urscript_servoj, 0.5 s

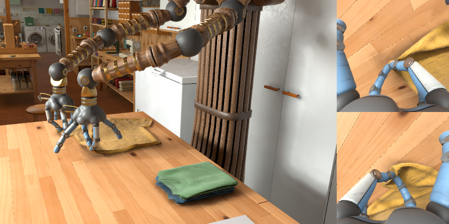R joints 14 71 -97 50 79 -72 -135, 834 -84 879, 0 0 -100, -100 10 0, 0, tips 0 -4 175, 140 0 161, 0 15 175, -140 0 161. L joints 32 77 -107 67 83 -69 135, 802 232 898, 0 0 -100, 11 -99 0, 0, tips 0 0 172, 140 0 160, 2 -17 176, -138 0 161. Torso joints 473. Base. Camera 1242 1494 1440, -52 -80 -28, -84 54 3
servoj([0.2416, 1.2327, -1.6928, 0.8789, 1.3726, -1.2590, -2.3567]) # right
rq_move(255) # right
set_thumb([0.000, -0.004, 0.175]) # right
set_index([0.140, 0.000, 0.161]) # right
set_middle([0.000, 0.015, 0.175]) # right
set_ring([-0.140, 0.000, 0.161]) # right
servoj([0.5597, 1.3378, -1.8690, 1.1751, 1.4511, -1.2059, 2.3502]) # left
rq_move(255) # left
set_thumb([0.000, 0.000, 0.172]) # left
set_index([0.140, 0.000, 0.160]) # left
set_middle([0.002, -0.017, 0.176]) # left
set_ring([-0.138, 0.000, 0.161]) # left
set_torso([0.473])
set_base([0.000, 0.000, 0.0000])

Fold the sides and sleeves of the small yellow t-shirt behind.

servoj([0.3002, 1.2619, -1.6914, 1.0120, 1.3591, -1.3037, -2.2804]) # right
set_thumb([0.000, 0.010, 0.165]) # right
set_middle([0.000, 0.004, 0.169]) # right
servoj([0.5815, 1.3646, -1.8816, 1.2272, 1.4632, -1.2086, 2.3756]) # left
set_thumb([0.000, -0.010, 0.164]) # left
set_index([0.139, 0.000, 0.161]) # left
set_middle([0.000, -0.006, 0.170]) # left
set_ring([-0.140, 0.000, 0.160]) # left
set_base([0.000, 0.000, 0.0002])
